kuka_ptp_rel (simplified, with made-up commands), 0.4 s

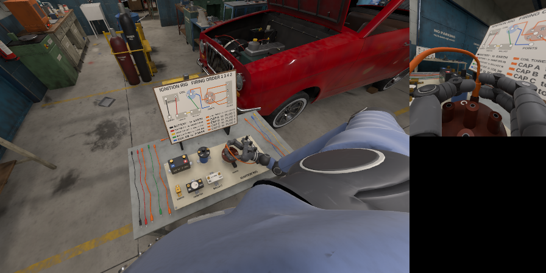R joints 35 73 -113 103 65 33 146, 510 -371 975, 67 73 11, 73 -68 10, 4, tips 0 -15 157, 15 11 160, -15 12 159. Torso joints 917. Base. Camera 120 -42 1725, 56 -26 -79, -43 -90 0

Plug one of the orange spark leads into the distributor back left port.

PTP_REL {A1 -0.49, A2 -0.79, A3 0.29, A4 -1.05, A5 0.39, A6 0.00, A7 0.37}
GRIP(0.0)
